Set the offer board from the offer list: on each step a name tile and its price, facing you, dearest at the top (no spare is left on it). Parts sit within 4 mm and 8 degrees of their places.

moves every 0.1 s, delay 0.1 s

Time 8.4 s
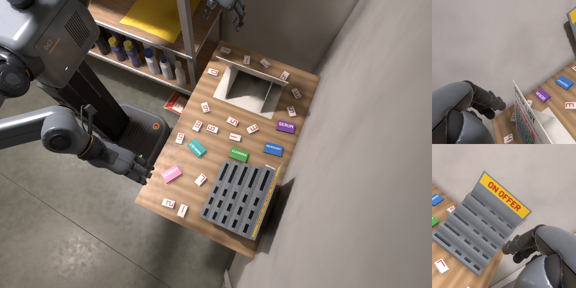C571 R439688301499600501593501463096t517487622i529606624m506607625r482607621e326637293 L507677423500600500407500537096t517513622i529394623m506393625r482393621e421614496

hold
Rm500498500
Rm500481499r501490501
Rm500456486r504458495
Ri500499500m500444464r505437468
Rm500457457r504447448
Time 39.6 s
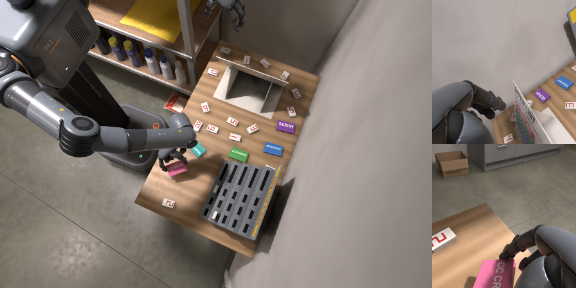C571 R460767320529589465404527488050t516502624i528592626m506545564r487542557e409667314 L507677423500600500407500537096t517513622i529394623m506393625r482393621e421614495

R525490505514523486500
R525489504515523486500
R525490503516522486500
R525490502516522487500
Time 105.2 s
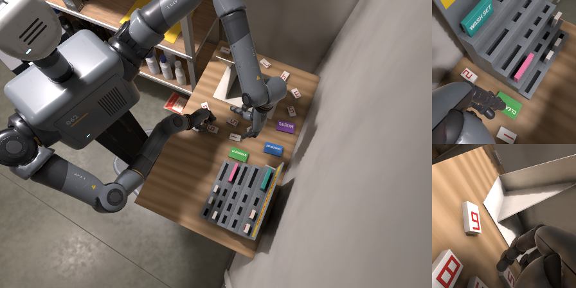C571 R493774367547587485551487585025t516518623i526575624m506543575r487540567e416713278 L524726350441575531455438564096t517513622i529394623m506393625r482393621e498631415

R504515498
R502510499
R501506500t501502500i500498500
R500503500t500508500i499493500
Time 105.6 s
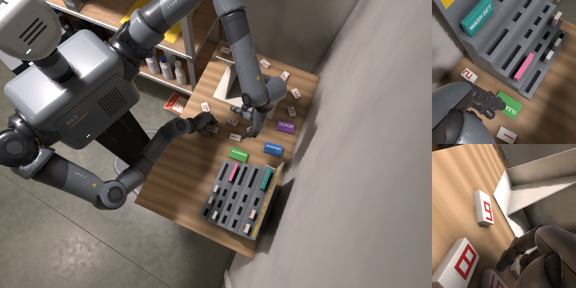C571 R495780367547587485551488585025t516518623i526575624m506543575r487540567e415715281 L524726350441575531455438564096t517513622i529394623m506393625r482393621e498631415

Rt501511500i499489500
Rt501502500i500500501
Rt502507499i500495499m500500499r500500499
R501498500t502513497i499489496m500500497r500500497
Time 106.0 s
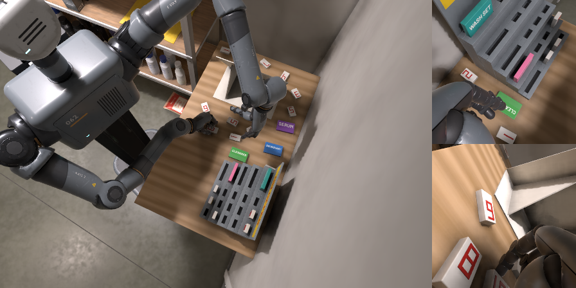C571 R495781367547587484551488585015t515524623i525568625m506543575r487540567e414716281 L524726350441575531455438564096t517513622i529394623m506393625r482393621e498631415

R500494500t503519495i499482494
R500488500t502514497i499487496m500500497r500500497
R500484500t502508499i499493499m500500497r500500497
R500488500t503505499i500495499m500500497r500500497
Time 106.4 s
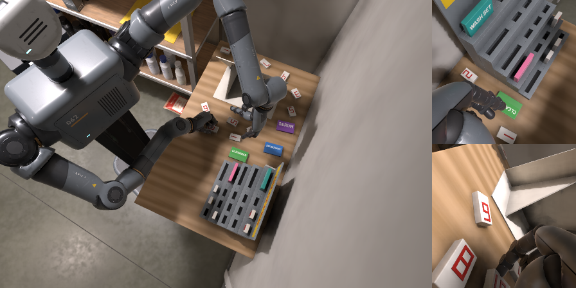C571 R495778367547587485551488585012t515527623i525567624m506544572r487540564e415715280 L524726350441574531455438564096t517513622i529394623m506393625r482393621e498631415

Rm500500497r500500497
Rt502506499i500493498m500500497r500500497
Rt501506499m500500497
R500498499m500500497r500501497
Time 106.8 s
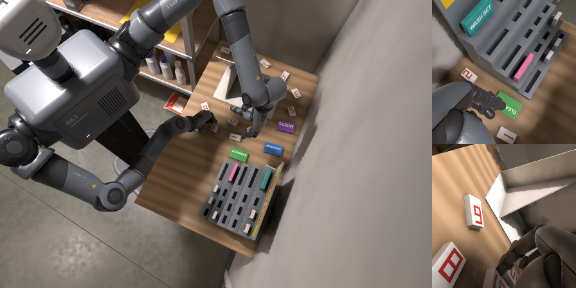C571 R495775367547587485551487585013t516526623i525567624m506544568r487541560e416713279 L524726350441575531455438564096t517513622i529394623m506393625r482393621e498631415

R502490497497502500500
R504482494494504499500
R506480489488504500500t501508499m500501498r500501499e518478499
R509484483483503503500t501507499i500495499
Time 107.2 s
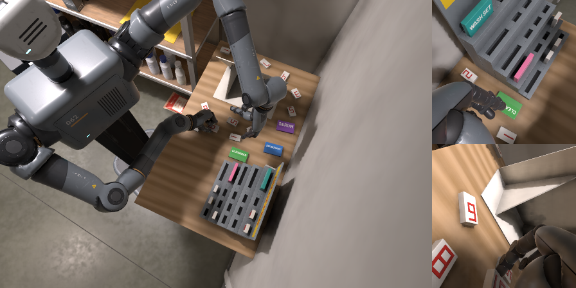C571 R496771365547586480553491584013t516526623i525567624m506544565r487541557e418711279 L524726350441575531455438564096t517513622i529394623m506393625r482393621e498631415

R509487477479499506500t501508499i500494499r500501499
R507489473477494510500t501509498i499492498e521469501
R504489470478489514500t501511497i499489497e516472498
R501490470480485516500t502512497i499487497e514469496
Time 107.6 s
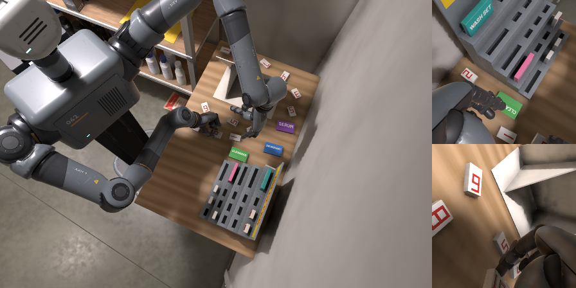C571 R499766355541580456551520584013t515527623i525567624m506545563r486543556e427698279 L525726350441575531455438564096t517513622i529394623m506393625r482393621e498631415

R499490470482482517500t503514497i499485496
R499489472484481517500t503515496i499484495
R499489472486480517500
R500489472487479517500t504518495i499482494
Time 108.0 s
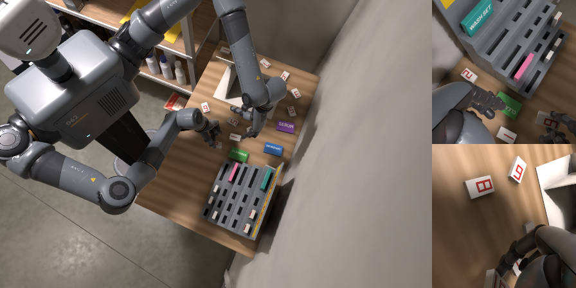C571 R499761341536575445521552583012t515527623i525567625m506545563r486543556e433684277 L524726350441575531455438564096t517513622i529394623m506393625r482393621e498631416

R500489472487478516500
R500488471487477516500
R501487471487477515500
R502487472487476515500
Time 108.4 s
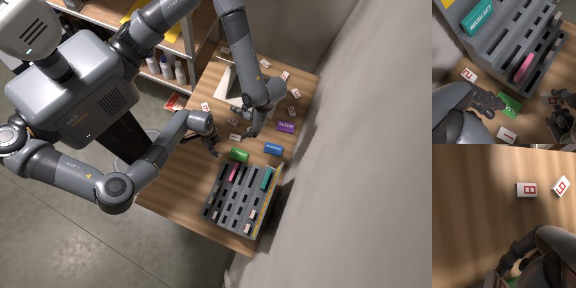C571 R499757329537573442481567572012t514527623i525566624m506545563r486543556e435674277 L524726350441574531455438564096t517513622i529394623m506393625r482393621e498631416

R502488473488476514500
R503487472488476513500
R505486471487476512500
R505487471486476512500
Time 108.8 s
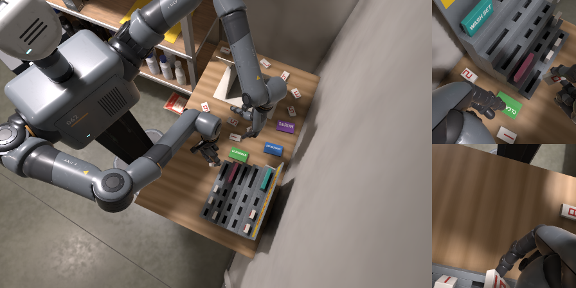C571 R500751317544570444445570545012t514527623i525566624m506545563r486543556e437668278 L524726350441574531455438564096t517513622i529394623m506393625r482393621e498631416

R506487472486476511500
R508487472486475510500
R509487472486475509500t505515496i499485495
R510487472485476509500t504513497i499487496
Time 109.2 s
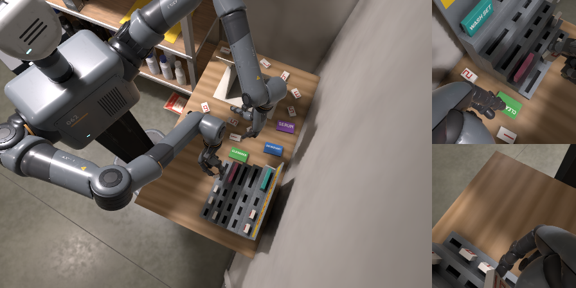C571 R503745305552567448424565507012t514527623i525566624m506545563r486543556e437663279 L524726350441575531455438564096t517513622i529394623m506393625r482393621e498631416

R511488472485476508500t504508499i500492499e500483502
R512489472484476507500i499492498e500483502
R513490472483476506500e500487501
R514491472483477506500t502509498i499490497
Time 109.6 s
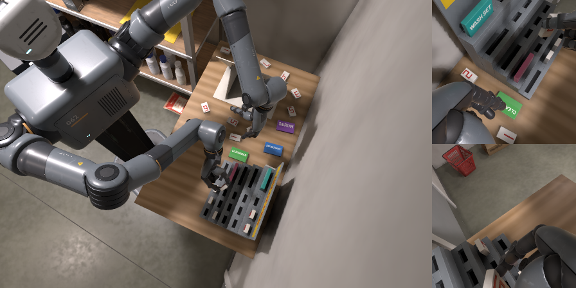C571 R508740293562564455422552465013t516526623i525567625m506545563r486543556e437657279 L524726350441574531455438564096t517513622i529394623m506393625r482393621e498631415

R514494473484480505500i499491498
R514496476485482504500t502512497i499489497
R513499478486485503500t502514496i499488496
R511501481487487502500t502515496i499485495
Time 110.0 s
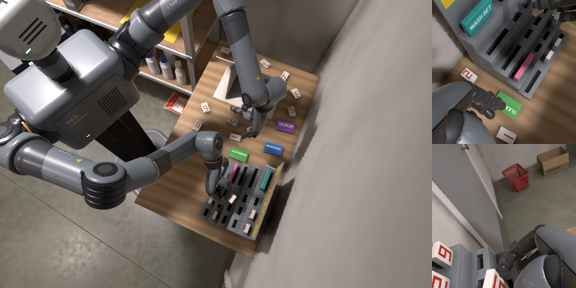C571 R515737282571559461434533432013t516527623i525567625m506545563r486543556e437653279 L524726350441575531455438564096t517513622i529394623m506393625r482393621e498631415

R510504484489489501500t503516496i499484495e500507498
R509505486491492501500t504518495i499482494e499514494
R507507488494495500500t504516496i499484495
R505508492496497500500t503510497i499489497
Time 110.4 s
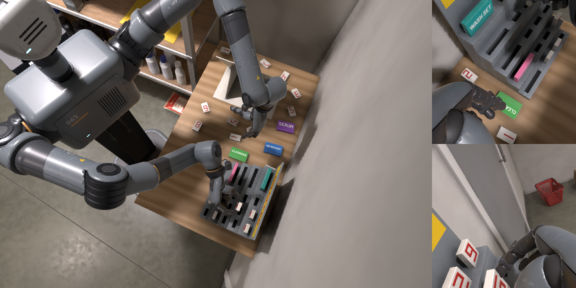C571 R519738275575555463446519418012t515527623i525567625m506545563r486543556e437656279 L524726350441575531455438564096t517513622i529394623m506393625r482393621e498631415

R503505496t503508498i499492498
hold
hold
hold
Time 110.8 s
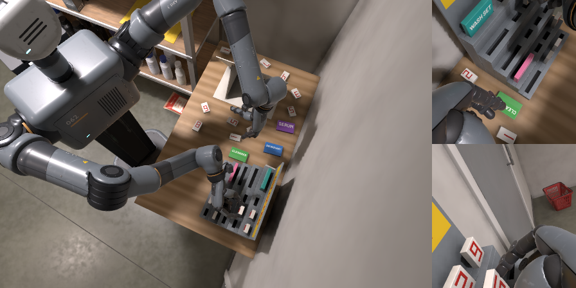C571 R521741272576554463448516416013t515526623i525567625m506545563r486543556e437659279 L524726350441575531455438564096t517513622i529394623m506393625r482393621e498631415

R499502501500500498500
R499504502500501497500e499509496
Re498512494
R499502500
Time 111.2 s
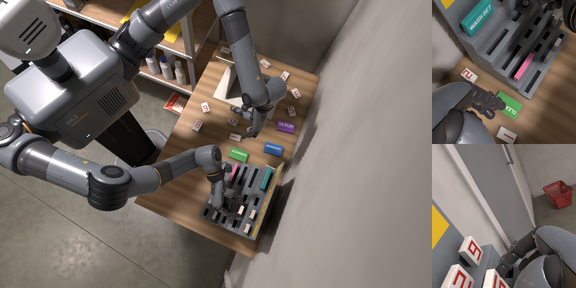C571 R521741273577552463448517416013t516526623i525567625m506545563r486543556e437660278 L524726350441575531455438564096t517513622i529394623m506393625r482393621e498631415

R499502499
R499503500
R500505500
R500505500
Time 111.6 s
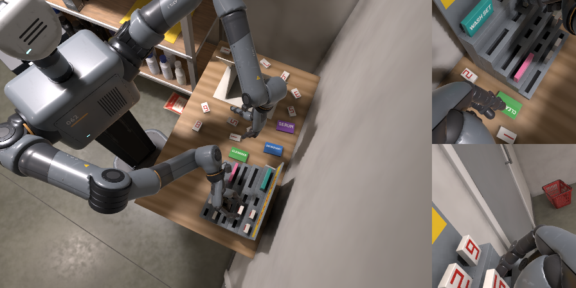C571 R521742273577552463448517416013t516526623i525567625m506545563r486543556e437662277 L524726350441575531455438564096t517513622i529394623m506393625r482393621e498631415

R500503500
hold
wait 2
Lm500507500r500502500
Lm500533495r502520501
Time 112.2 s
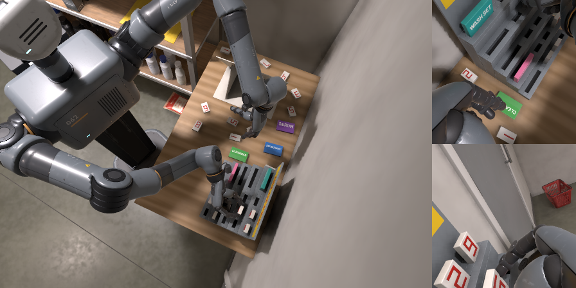C571 R521744273577552463448517416013t516526623i525567625m506545563r486543556e437663278 L524726350441575531455438564096t517513622i529394623m506393625r482393621e498631415

Li500501500m500556474r504551488
Lm500552458r505563459
Lm500530460r503545449
hold
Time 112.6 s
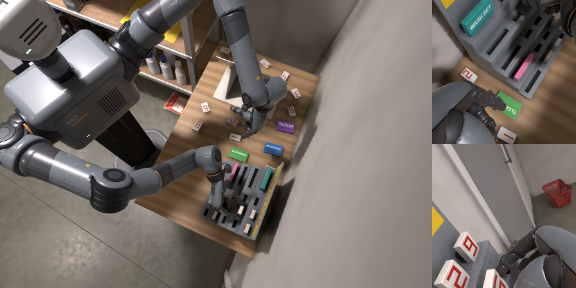C571 R521744273577552463448517416013t516526623i525567625m506545563r486543556e437663278 L524726350441574531455438564075t517513622i529395624m506447601r486443609e498631415

Lm500503491
Lm500500495r500500494
L499500500500501499500t500497501i499505502m500500496r500499496
R499502500 L498502500501504496500t500495501
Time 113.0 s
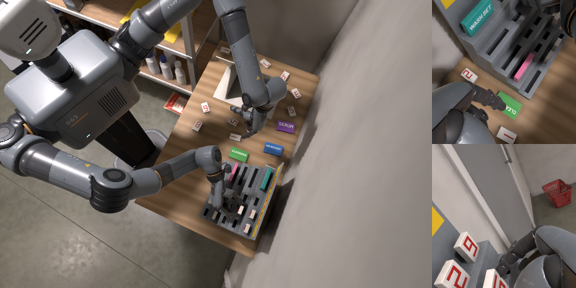C571 R521744273577552463448517416013t516526623i525567625m506545563r486543556e437663278 L524726350441575531455438564071t517513622i529395624m506457577r487461570e498631415

R499505500 L496504500502507492500
R500505500 L494509501502511487500t500496501i500505501r500500499
R500504500t501506499i500494499 L494513500502514484500t500499501i500501500
Rt500502500i500498500 L492518500503518483500
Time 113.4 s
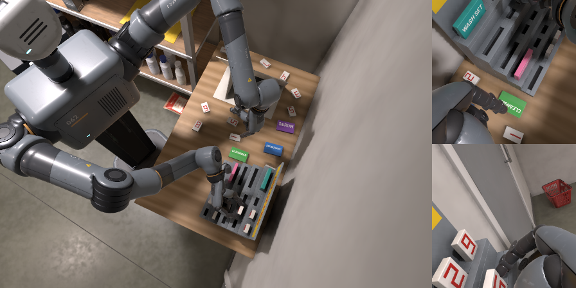C571 R521745273577552463448517416013t516526623i525567625m506545563r486543556e437665278 L524728351453580538455442567063t517508623i528401626m506456575r487460567e497630416

R499500500t500499500i500501500 L491521500503522482500
R500499500501500500500t500499500 L491521500502526483500
R499497500t500498500i500502500 L492519500501529486500
R494493502t500498500i500502500 L493514500500531490500
